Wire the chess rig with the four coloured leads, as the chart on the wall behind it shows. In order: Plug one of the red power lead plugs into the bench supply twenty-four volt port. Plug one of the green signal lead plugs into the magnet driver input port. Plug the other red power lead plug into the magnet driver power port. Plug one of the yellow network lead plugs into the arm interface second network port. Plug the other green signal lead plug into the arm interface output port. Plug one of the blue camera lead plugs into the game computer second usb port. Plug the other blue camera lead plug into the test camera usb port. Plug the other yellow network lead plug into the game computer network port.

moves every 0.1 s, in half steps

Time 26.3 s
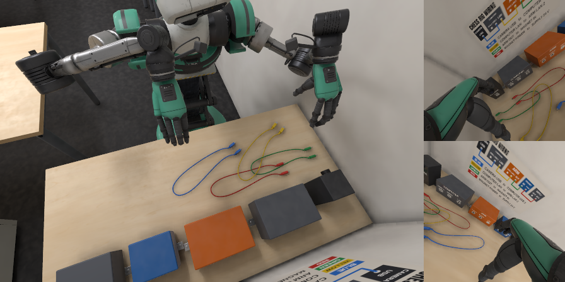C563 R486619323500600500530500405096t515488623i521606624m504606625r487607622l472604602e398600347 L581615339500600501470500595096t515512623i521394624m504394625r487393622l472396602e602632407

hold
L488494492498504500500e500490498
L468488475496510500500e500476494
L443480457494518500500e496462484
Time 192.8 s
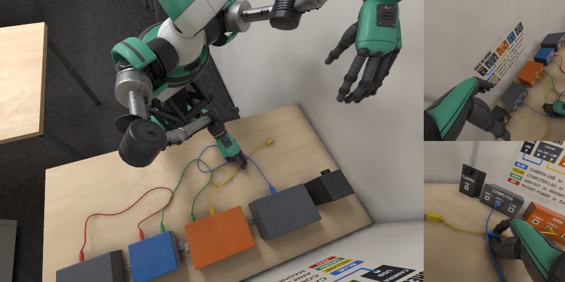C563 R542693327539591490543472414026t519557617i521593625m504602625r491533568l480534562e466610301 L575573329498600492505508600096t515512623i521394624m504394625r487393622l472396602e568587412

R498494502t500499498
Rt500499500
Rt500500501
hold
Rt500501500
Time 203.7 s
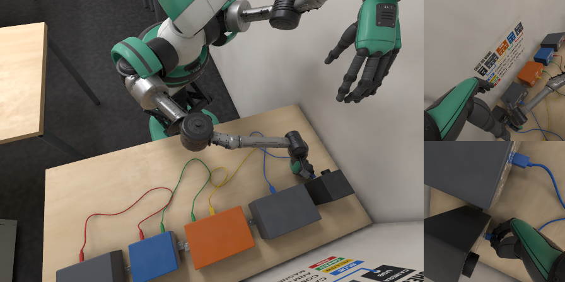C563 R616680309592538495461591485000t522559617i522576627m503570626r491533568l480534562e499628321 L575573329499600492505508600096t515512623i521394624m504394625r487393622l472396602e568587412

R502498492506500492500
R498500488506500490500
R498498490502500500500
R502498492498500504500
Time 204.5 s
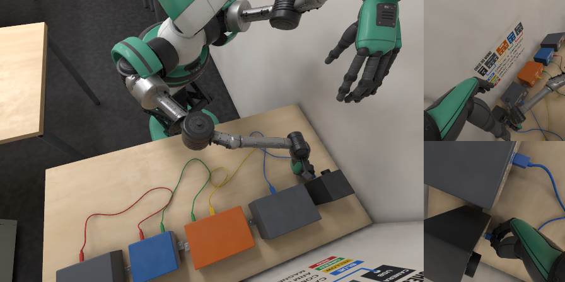C563 R616679309593538496462592488000t522559617i522576627m503570626r491533568l480534562e499628320 L575573329498600492505508600096t515512623i521394624m504394625r487393622l472396602e568587412

R500500492502500496500
R500502490506500490500
R502502488504500496500
R506500488498502514500
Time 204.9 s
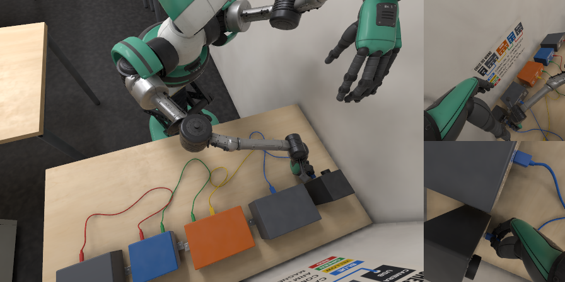C563 R616680309594535498465593491000t521559617i522576627m503571626r491533568l480534562e497629319 L575573329498600492505508600096t515512623i521394624m504394625r487393622l472396602e568587412

R508498490498500518500t496496500
R506500490504500500500t495494500m501494498
R502500488506500488500t493492499m502492498
R500496490502500494500t494495499m502493497
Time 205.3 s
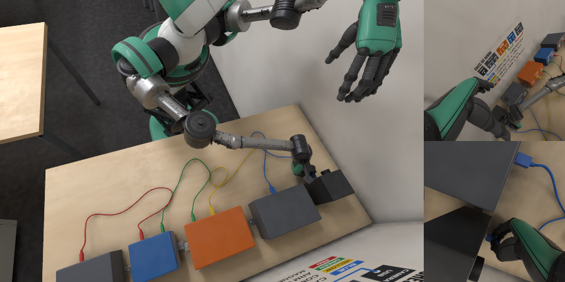C563 R616680308592539498460592492002t518553617i521572627m504569625r491533568l480534562e500629321 L575573329498600492505508600096t515512623i521394624m504394625r487393622l472396602e568587412

R502494494498500502500t496500499m502494498
Rt499507499m501497499
hold
hold
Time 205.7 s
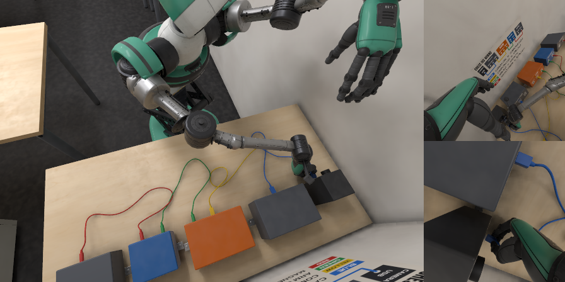C563 R616680308592540498460591493003t516550618i521569627m505566625r491533568l480534562e500629322 L575573329498600492505508600096t515512623i521394624m504394625r487393622l472396602e568587412

Rt505510498m498504501
R500496492t507514496m497505501
R496498490500500492500t508517494m496506500
R492502488500500488500t509520491
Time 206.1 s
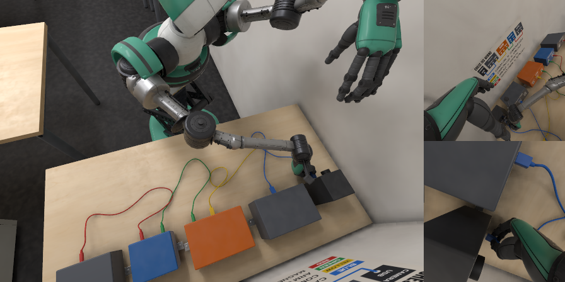C563 R616680308592539498461592493003t517554619i522573627m503571626r491533568l480534562e499629321 L575573329498600492505508600096t515512623i521394624m504394625r487393622l472396602e568587412

R496504486496502502500t509519488m500499499
R502500488494502518500m503495500
R504498490498500510500
R500500488504500494500t507516489m503493499
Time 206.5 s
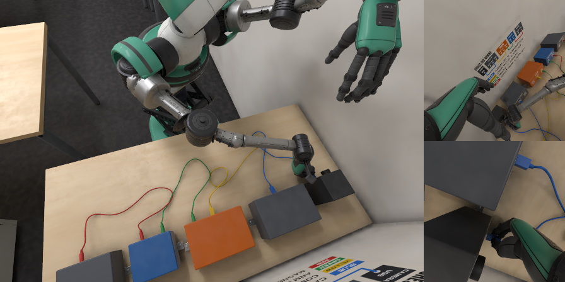C563 R616680308591542498458591492001t518558618i522576627m503573626r491533568l480534562e501628323 L575573329498600492505508600096t515512623i521394624m504394625r487393622l472396602e568587412

Rm502490498
R498500486502502500500m502486496
Rt508515490m501483494
Rm501483493
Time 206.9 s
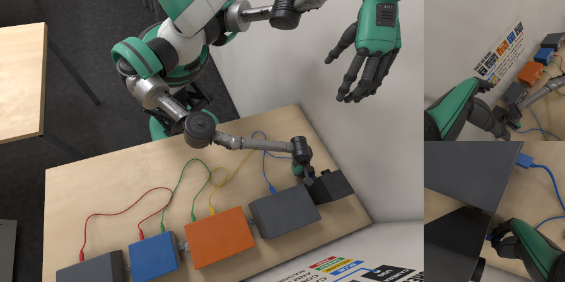C563 R616680308592540499460592495000t518558618i523575627m505571626r491533568l480534562e500629322 L575573329498600492505508600096t515512623i521394624m504394625r487393622l472396602e568587412

R498500486t508516489m500483493
hold
hold
hold
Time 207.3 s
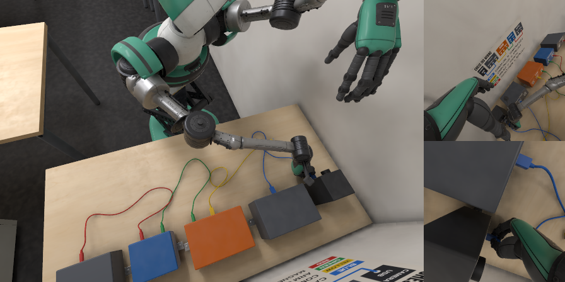C563 R616679308592540499460592495000t519557619i522574627m503569625r491533568l480534562e500629322 L575573329498600492505508600096t515512623i521394624m504394625r487393622l472396602e568587412

R498504486496502492500
R498506484494502488500
R500506484494500502500
R506504484494500520500
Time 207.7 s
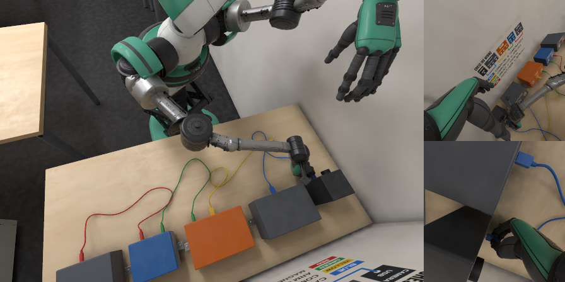C563 R616680308593537498463593493000t519556619i522574627m503568625r491533568l480534562e499629320 L575572329499600492505508600096t515512623i521394624m504394625r487393622l472396602e568587412

R506502486498500510500
R502504488504502492500
R498504486506502490500
R498502486502500500500
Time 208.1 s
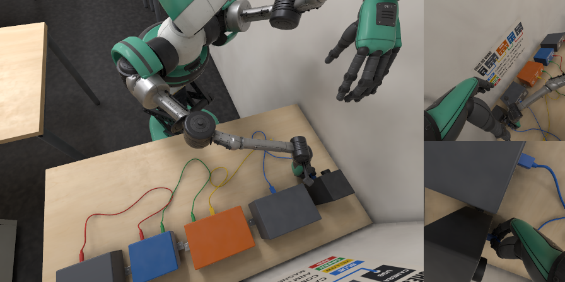C563 R616680307592538498462592494000t519556619i522574627m504568625r491533568l480534562e500629322 L575573329498600492505508600096t515512623i521394624m504394625r487393622l472396602e568587412

hold
hold
hold
hold
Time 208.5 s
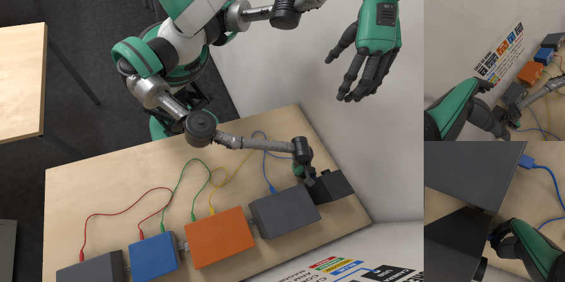C563 R616679307592539499461592494000t519556619i522574627m504568625r491533568l480534562e501629322 L575573329498600492505508600096t515512623i521394624m504394625r487393622l472396602e568587412

R498504488500502502500
hold
hold
hold
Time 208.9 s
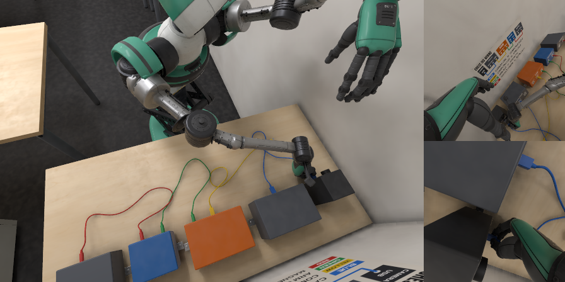C563 R616679307592540499460592495000t519556619i522574627m504568625r491533568l480534562e501629323 L575573329498600492505508600096t515512623i521394624m504394625r487393622l472396602e568587412

R498504492490500498500
R496504498484500496500
R494504502482500494500
R494504506484500494500
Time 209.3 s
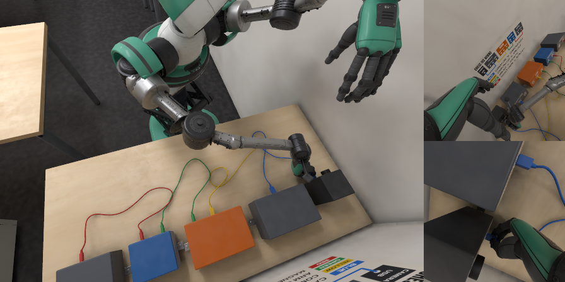C563 R616680308593537496463592487000t521556619i522574627m504567625r491533568l480534562e499628320 L575573329498600492505508600096t515512623i521394624m504394625r487393622l472396602e568587412

R496504504488500496500
R496502502
hold
hold
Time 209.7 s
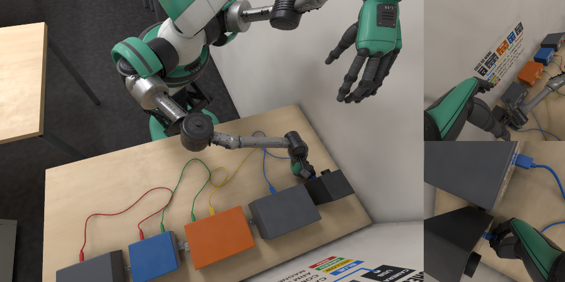C563 R616680308594535494465592482000t522556619i523574627m504565625r491533568l480534562e498628319 L575573329498600492505508600096t515512623i521394624m504394625r487393622l472396602e568587412

Rt496495502i500507500m500508500
Rt494492504i501513500m500510499
Rt491489504i500516499m500509498
Rt492490504i501510500m501509498
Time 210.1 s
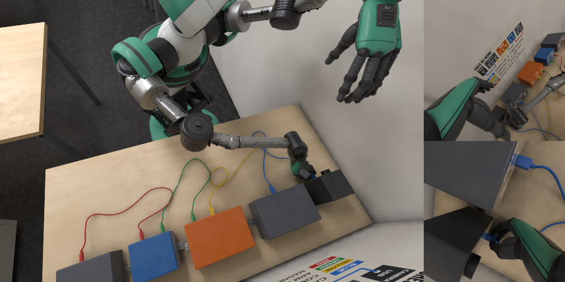C563 R615680308593535494464592482015t517549622i523585627m504574624r491533568l480534562e498628319 L575573329498600492505508600096t515512623i521394624m504394625r487393622l472396602e568587412

Rt498496501i499499499m500502501
Rt502499500i499494499m500498502
Ri498496499
Rt502499500i499498499m500496501
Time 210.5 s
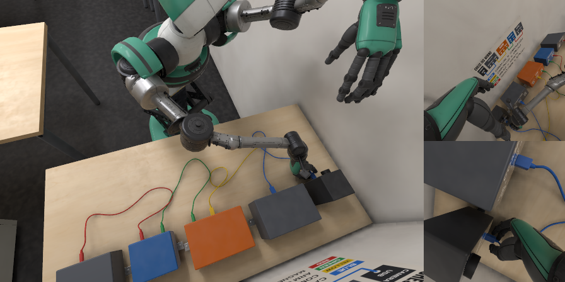C563 R616680308593535494464592482019t515545623i522583626m504574625r491533568l480534562e498628319 L575573329498600492505508600096t515512623i521394624m504394625r487393622l472396602e568587412

hold
hold
R478488510t500499500
R456474521
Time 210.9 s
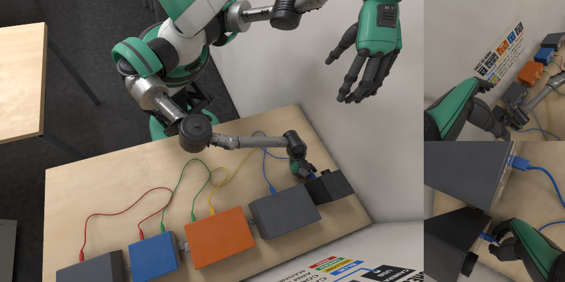C563 R614680309593535494464592482019t516544623i522583626m504573625r491533568l480534562e497627318 L575573329498600492505508600096t515512623i521394624m504394625r487393622l472396602e568587412

R441450539
R441434559500498502500
R447432567498488510500
R455444561496474520500
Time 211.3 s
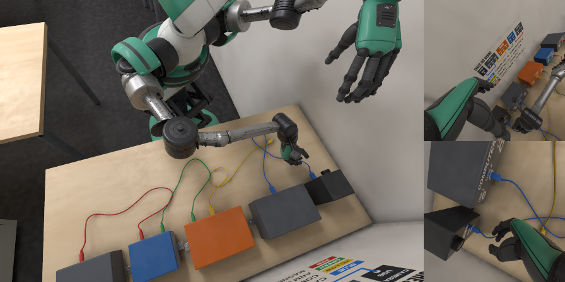C563 R603669319593537496463591481019t516543623i522583626m504573625r491533568l480534562e488620310 L575573329498600492505508600096t515512623i521394624m504394625r487393622l472396602e568587412

R463464543494462528500
R470486525489452534500
R476496516485448536500
R478500516481448534500
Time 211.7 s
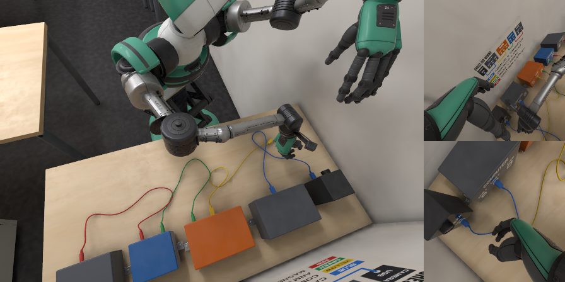C563 R595665327578559522453578458019t516543623i522583626m504573625r491533568l480534562e488615310 L575573329498600492505508600096t515512623i521394624m504394625r487393622l472396602e568587412

R476502518479448532500
R476504518476448530500
R476506520472448528500
R476508520470450523500
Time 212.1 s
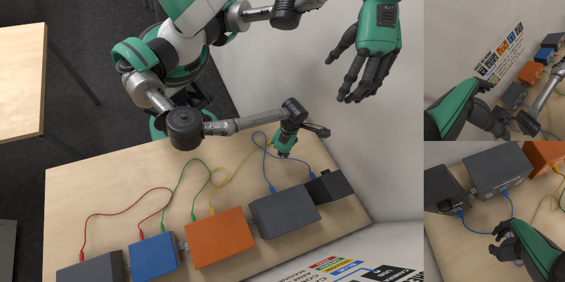C563 R589667331553578534460558430019t516543623i522583626m504573625r491533568l480534562e491612314 L575573329498600492505508600096t515512623i521394624m504394625r487393622l472396602e568587412

R476510520468450519500e510476512
R476512522466450515500
R476512522464448511500
R476516524462448507500
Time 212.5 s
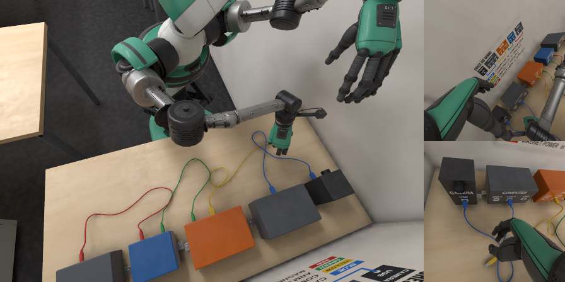C563 R584670335533590529485536408019t516543623i522583626m504573625r491533568l480534562e492608315 L575573329498600492505508600096t515512623i521394624m504394625r487393622l472396602e568587412

R474518524462450503500
R472522524462450501500
R472522524462450497500
R472526524464450491500
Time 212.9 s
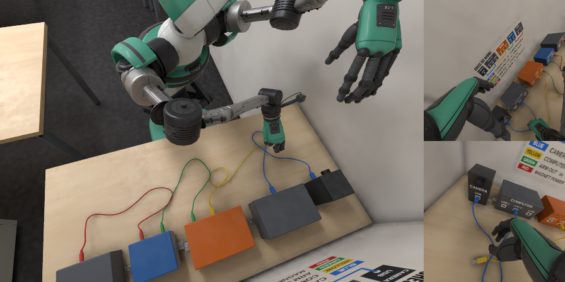C563 R578675339526595514519509402019t516543623i522583626m504573625r491533568l480534562e490605314 L575573329498600492505508600096t515512623i521394624m504394625r487393622l472396602e568587412

R470526523466450487500
R468528521466450485500
R470528519468452481500
R472528520474456482500
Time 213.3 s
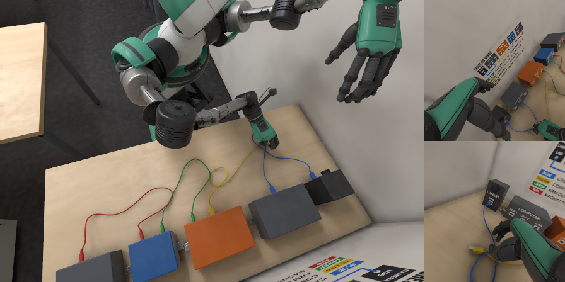C563 R572680343534594503551484415019t516543623i522583626m504573625r491533568l480534562e486603312 L575573329498600492505508600096t515512623i521394624m504394625r487393622l472396602e568587412

R476522516480464484500
R482516512484472488500
R490510506490484492500
hold
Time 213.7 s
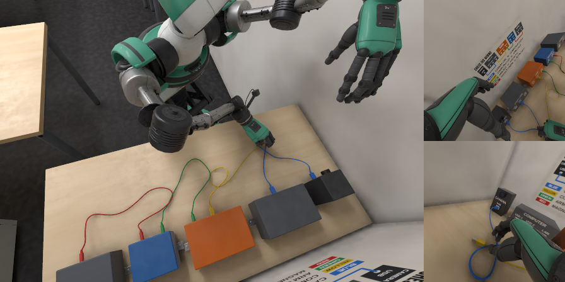C563 R569683345541591500562473427019t516543623i522583626m504573625r491533568l480534562e483605309 L575573329498600492505508600096t515512623i521394624m504394625r487393622l472396602e568587412

hold
hold
Rt503513494i500511500m500514500
Rm500517502
Rm500517501
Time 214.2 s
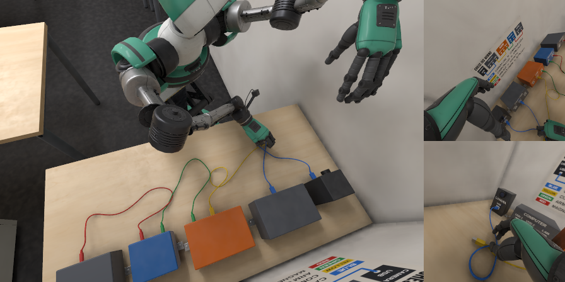C563 R569683345541591500562472427020t518552619i522591626m504583626r491533568l480534562e482605309 L575573329498600492505508600096t515512623i521394624m504394625r487393622l472396602e568587412

Rm500516499
hold
Rm500507499
hold
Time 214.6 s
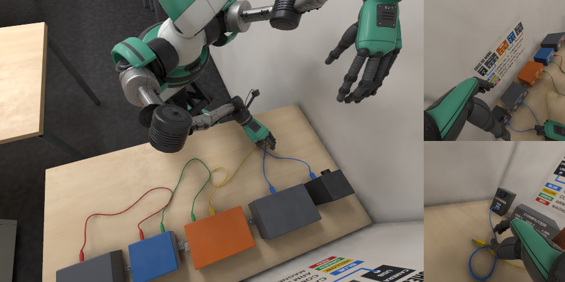C563 R569683344541591500562472427025t519556617i522593626m504599625r491533568l480534562e482605309 L575573329498600492505508600096t515512623i521394624m504394625r487393622l472396602e568587412

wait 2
R508506512500498500500
R518512524
R527522536e544514527
R529530538
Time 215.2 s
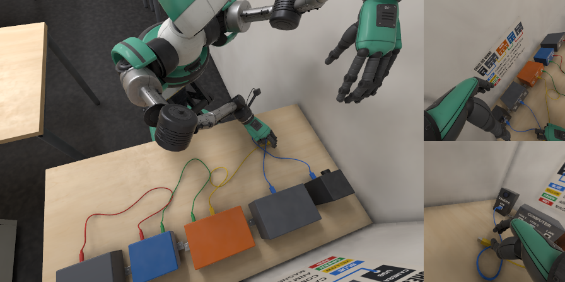C563 R572686348541591501563472428025t519556617i522593626m504599625r491533568l480534562e487606312 L575573329498600492505508600096t515512623i521394624m504394625r487393622l472396602e568587412

R520536528
R508534512
R500520502
hold
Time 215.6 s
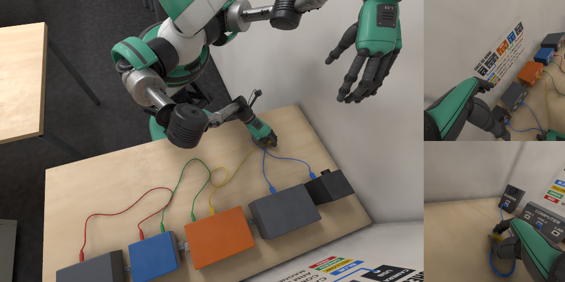C563 R575692352541591501563472427025t519556617i522593626m504599625r491533568l480534562e492611315 L575573329498600492505508600096t515512623i521394624m504394625r487393622l472396602e568587412

hold
hold
hold
R500502498
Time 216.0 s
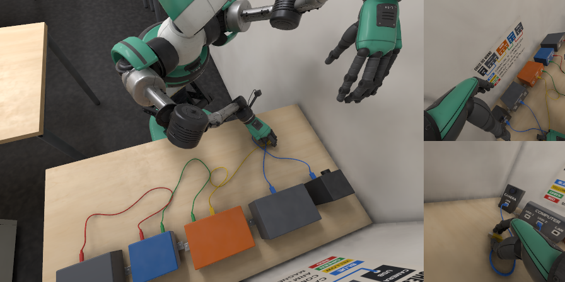C563 R575692352541591501563472428025t519556617i522593626m504599625r491533568l480534562e492611315 L575573329498600492505508600096t515512623i521394624m504394625r487393622l472396602e568587412

R502506496
R504508496
R504508496
R502508496
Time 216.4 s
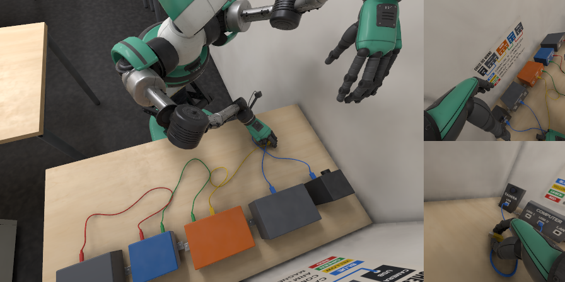C563 R576693351541591501563472428024t519557617i522593626m504599625r491533568l480534562e493612315 L575573329498600492505508600096t515512623i521394624m504394625r487393622l472396602e568587412

R500510498
R500498500t498497501
Rt498497500m499499500
hold
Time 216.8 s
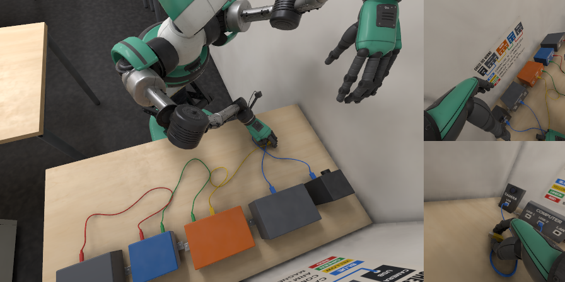C563 R576693351541591500563472428025t518556616i522593626m504599625r491533568l480534562e493612315 L575573329498600492505508600096t515512623i521394624m504394625r487393622l472396602e568587412

hold
Rt500501500
Rt501500501m501500500
R496498496t501501501
R490496490
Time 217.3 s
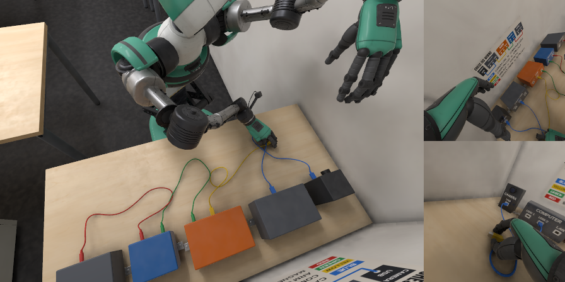C563 R575693351541591501563472427025t519556617i522593626m504598625r491533568l480534562e492612315 L575573329498600492505508600096t515512623i521394624m504394625r487393622l472396602e568587412

R484494486
R482496486
R486496490
R498496498
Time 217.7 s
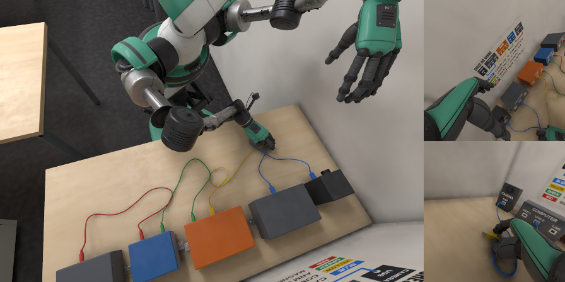C563 R572692348541591501563472427025t519556617i522593626m504598625r491533568l480534562e489611312 L575573329498600492505508600096t515512623i521394624m504394625r487393622l472396602e568587412

R504496504
hold
hold
hold
Ri500493500
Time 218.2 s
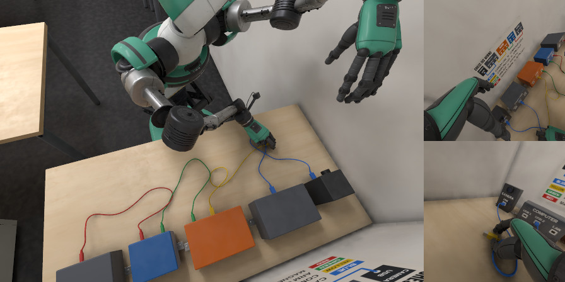C563 R573692349541591501563472427025t519556617i522593626m504598625r491533568l480534562e490610313 L575573329498600492505508600096t515512623i521394624m504394625r487393622l472396602e568587412

Ri500481500
Ri501484501
Ri500487501
Ri500489500
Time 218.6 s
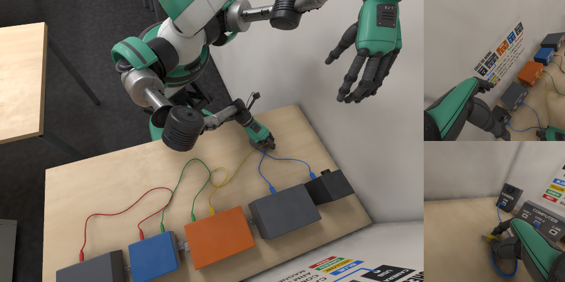C563 R573692349541591501563472427018t519556617i522579627m504598625r491533568l480534562e490610313 L575573329498600492505508600096t515512623i521394624m504394625r487393622l472396602e568587412

Ri499487500
Rt499501499i499487499
Rt500503497
Rt500506495
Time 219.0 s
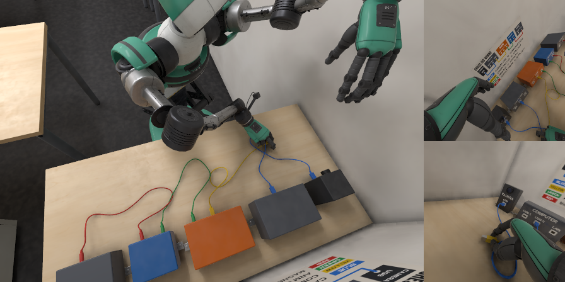C563 R573692349541591500563472427018t518554618i522574627m504598625r491533568l480534562e489610313 L575573329498600492505508600096t515512623i521394624m504394625r487393622l472396602e568587412

Rt501508494
hold
hold
hold
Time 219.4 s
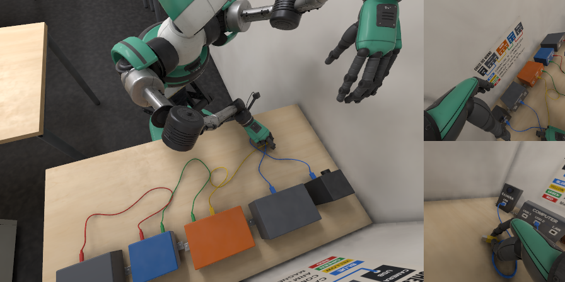C563 R573692349541591500563472428016t518555616i522574627m504598625r491533568l480534562e490610313 L575573329498600492505508600096t515512623i521394624m504394625r487393622l472396602e568587412

R502490504
R506482506
R506482504
hold
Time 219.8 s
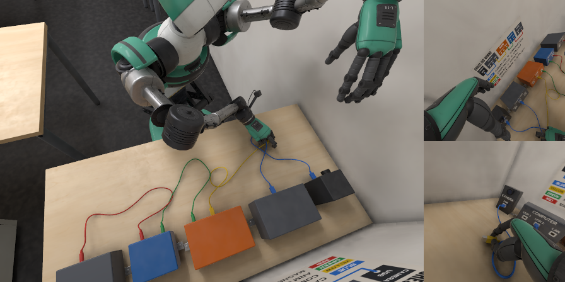C563 R574690350541591501563472427016t517555616i522574627m504598625r491533568l480534562e490609313 L575573329498600492505508600096t515512623i521394624m504394625r487393622l472396602e568587412

R500496500
hold
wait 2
Rt502502502m500492500
Rt503503502m499483500
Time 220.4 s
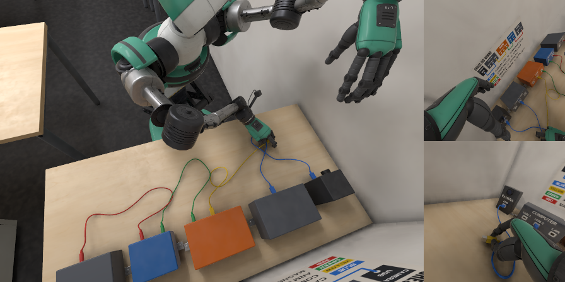C563 R574689350541591501563472427016t517554618i522574627m504594625r491533568l480534562e490609313 L575573329498600492505508600096t515512623i521394624m504394625r487393622l472396602e568587412

Rt504504502
Rt505508498m500486500
Rt505512494m500488500
Rt503512493
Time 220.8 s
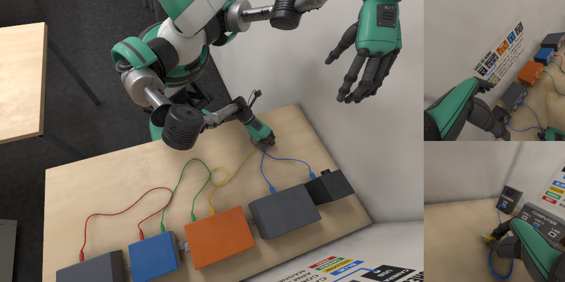C563 R574689350541591501563472427007t520554620i522575628m504576625r491533568l480534562e490609313 L575573329498600492505508600096t515512623i521394624m504394625r487393622l472396602e568587412

Rt500507494
Rt497503495
hold
hold
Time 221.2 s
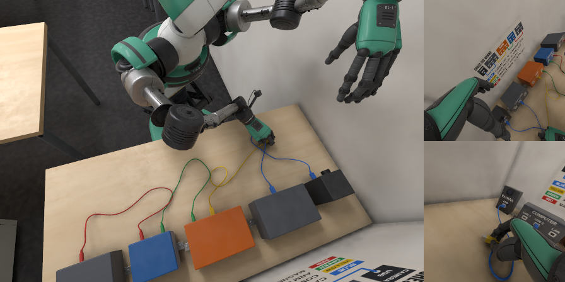C563 R574689350541591501563472427006t518553618i522573627m504574626r491533568l480534562e490609313 L575573329498600492505508600096t515512623i521394624m504394625r487393622l472396602e568587412

hold
hold
Rt502507499i499487498m501490499
Rt503511498i499486498
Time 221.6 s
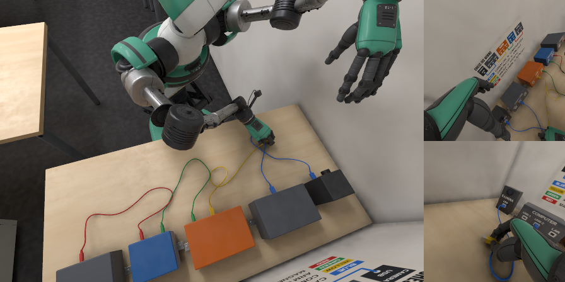C563 R574689350541591501563472427005t518551619i521571627m504571626r491533568l480534562e490609313 L575573329498600492505508600096t515512623i521394624m504394625r487393622l472396602e568587412

Rt505515496
Rt504520491m500494499
Rt503524486m500496499
Rt500522486i499485497
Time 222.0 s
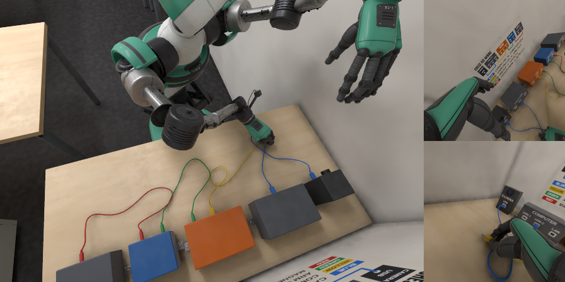C563 R574689350541591501563472427003t521555620i521575628m504570627r491533568l480534562e490609313 L575573329498600492505508600096t515512623i521394624m504394625r487393622l472396602e568587412

Rt499520487i500483497
hold
hold
hold
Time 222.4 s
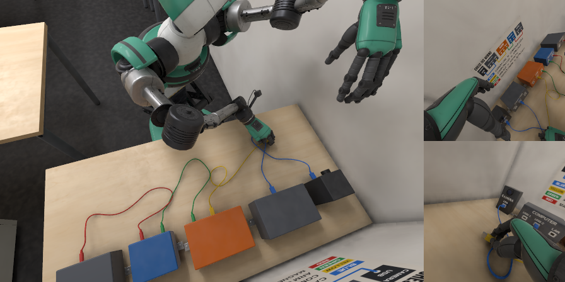C563 R574689350541591501563472427002t520557619i522576628m504572627r491533568l480534562e490609313 L575573329498600492505508600096t515512623i521394624m504394625r487393622l472396602e568587412

hold
R500472500
R498444498502502502500
R494422486508516508500
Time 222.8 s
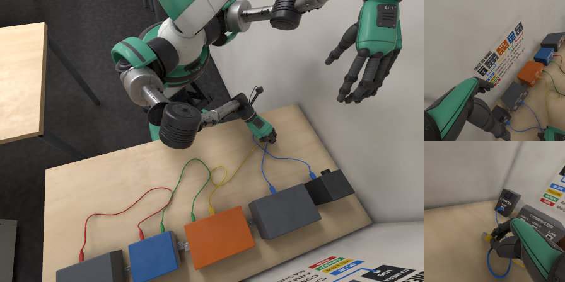C563 R574684349541591501563473427002t520557619i522576628m504572627r491533568l480534562e488606313 L575573329498600492505508600096t515512623i521394624m504394625r487393622l472396602e568587412

R486422474518532516500
R483434466526544520500
R479452460530548522500
R477468456532550523500
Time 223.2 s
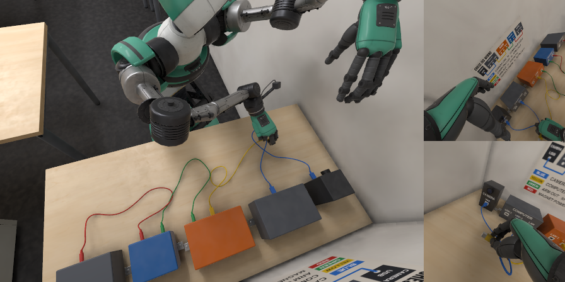C563 R570671343530595506543492410002t520557619i522576628m504572627r491533568l480534562e483600311 L575573329498600492505508600096t515512623i521394624m504394625r487393622l472396602e568587412

R477474454534552519500
R477480456536552515500e478498488
R475484454538552511500
R473488454538552507500
